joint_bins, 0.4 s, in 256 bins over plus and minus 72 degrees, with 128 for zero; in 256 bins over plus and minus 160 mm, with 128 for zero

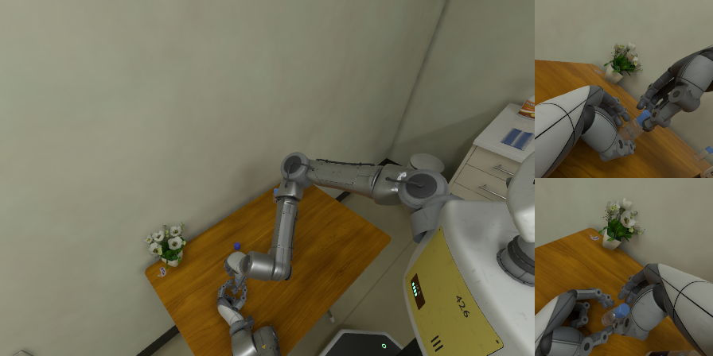R joints 58 49 -93 112 31 -91 134, 593 -231 85, -1 0 -100, 70 -71 0, 36, tips 14 25 134, 25 76 136, 7 76 135, -11 77 131. L joints 48 8 -90 60 76 20 63, 595 -224 31, -21 -95 -25, -98 22 0, 34, tips 14 -25 134, 26 -76 135, 7 -76 135, -11 -43 71. Torso joints 747. Camera 456 247 1017, 4 -74 -67, -100 -5 0

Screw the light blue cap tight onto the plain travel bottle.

131 144 116 133 105 169 93 87 128 128 128 128 128 128 128 129 128 128 128 128 128 128 128 128 128 128 128 84 128 128 128 128 128 128 128 128 128 128 128 128 128
